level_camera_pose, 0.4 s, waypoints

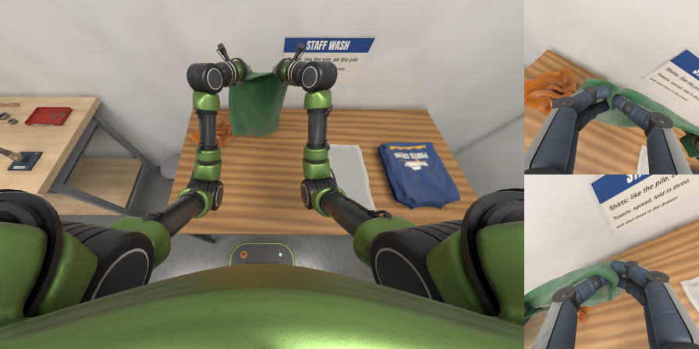R 86 429 636, 0 65 76, 94 26 -22, 0, tips 0 -6 142, 12 7 145, -12 7 144. L -89 428 635, 0 65 76, 91 -31 26, 0, tips 0 8 142, 12 -9 144, -12 -8 144. Base. Head 0 63. Camera 1663, 0 89 45, 100 0 0
R521607409500565576594526478000t500500500i500500500m500500500 L478607409500565576591469526000t500500500i500500500m500500500 B500500500 E500500

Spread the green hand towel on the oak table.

R521607408500565576594526478000t500516491i500486493m500487493 L477607408500565576591469526001t500484491i500514493m500514494 B537414500
